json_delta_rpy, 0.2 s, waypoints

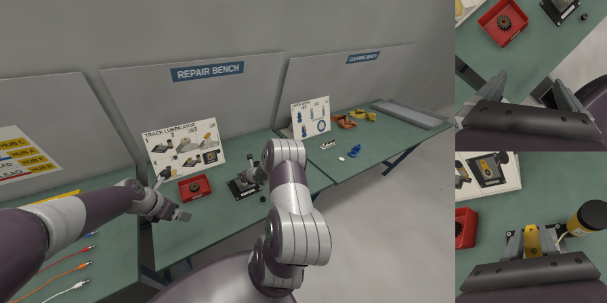R 480 -325 79, 69 1 -72, 2 -100 1, 33. L 327 26 225, 19 -34 -92, -80 -59 6, 94. Base. Camera 18 -35 735, 68 -30 -67, -40 -92 0

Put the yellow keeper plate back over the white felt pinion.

{"right": {"position": {"x": -0.6, "y": 0.0, "z": -10.7}, "rotation": {"roll": 0.4, "pitch": 0.2, "yaw": -0.3}, "grip": 0.00}, "left": {"position": {"x": 0.0, "y": -0.3, "z": 0.0}}, "base": {"forward": 0.5, "left": 0.4, "turn_left": 0.0}}
